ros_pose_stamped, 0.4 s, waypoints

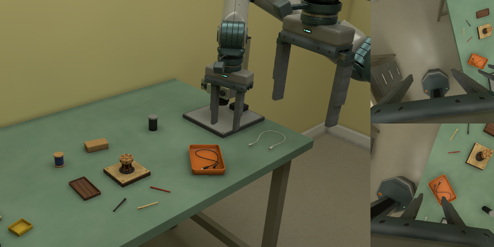R 498 -355 156, 0 0 -100, 38 -92 0, 60. L 589 -16 366, 0 0 -100, 0 -100 0, 128. Camera 1204 481 701, -50 -74 -45, -84 55 3
right_pose: {position: {x: 0.4984, y: -0.3550, z: 0.1558}, orientation: {x: -0.981, y: -0.196, z: 0.002, w: 0.001}}
right_gripper: {position: 0.0604}
left_pose: {position: {x: 0.5887, y: -0.0159, z: 0.3661}, orientation: {x: -1.000, y: -0.001, z: 0.001, w: 0.001}}
left_gripper: {position: 0.1280}

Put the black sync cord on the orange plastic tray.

finished: true
